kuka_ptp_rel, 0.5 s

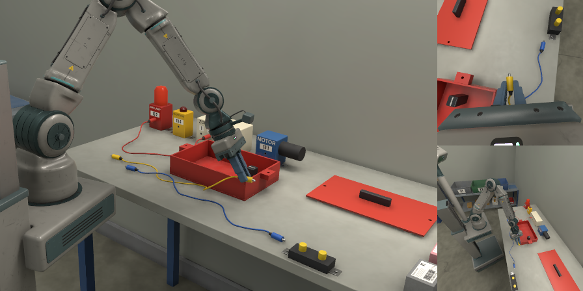R joints 14 32 -41 122 5 9 38, 339 -421 896, 1 -50 -87, -100 -1 0, 13. Torso joints 489. Base. Camera -874 -802 1470, 87 33 -36, 37 -93 5

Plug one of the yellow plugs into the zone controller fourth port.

PTP_REL {A1 -27.65, A2 -6.66, A3 -10.57, A4 13.42, A5 -3.22, A6 -5.08, A7 1.36}
GRIP(0.0)
